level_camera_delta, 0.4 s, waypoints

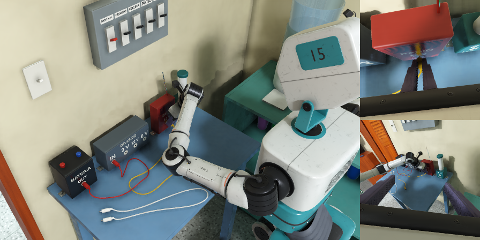R 465 717 1154, -92 39 -8, 9 39 92, 128. L -28 1059 1137, -34 89 29, 66 1 75, 11. Base. Camera 1111, 1 68 74, 100 -1 0

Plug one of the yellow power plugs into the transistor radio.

R499501502500500500500 L492501507502500501489 B500500500
